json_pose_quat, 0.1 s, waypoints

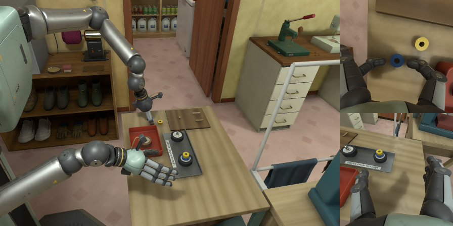R 524 -144 124, 88 7 -47, 17 -97 17, 126, tips 0 -76 145, 23 74 147, 0 74 147, -23 74 147. L 548 261 6, 28 9 -96, 6 -100 -7, 42, tips 0 31 129, 23 -101 130, 0 -29 130, -23 -101 131. Base. Camera 397 -691 769, 20 77 -60, 97 -22 4
{"right": {"position": [0.524, -0.144, 0.124], "rotation": [0.031, 0.848, 0.118, 0.516], "gripper": 0.126, "thumb": [0.000, -0.076, 0.145], "index": [0.023, 0.074, 0.147], "middle": [0.000, 0.074, 0.147], "ring": [-0.023, 0.074, 0.147]}, "left": {"position": [0.548, 0.261, 0.006], "rotation": [0.040, -0.989, -0.026, -0.141], "gripper": 0.042, "thumb": [0.000, 0.031, 0.129], "index": [0.023, -0.101, 0.130], "middle": [0.000, -0.029, 0.130], "ring": [-0.023, -0.101, 0.131]}, "base": [0.000, 0.000, 0.000]}

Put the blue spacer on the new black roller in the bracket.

{"right": {"position": [0.524, -0.145, 0.123], "rotation": [0.035, 0.846, 0.115, 0.520], "thumb": [0.000, -0.075, 0.145]}, "left": {"position": [0.548, 0.261, 0.002], "rotation": [0.040, -0.989, -0.027, -0.141], "gripper": 0.043, "index": [0.023, -0.103, 0.129], "middle": [0.000, -0.030, 0.130], "ring": [-0.023, -0.103, 0.129]}}
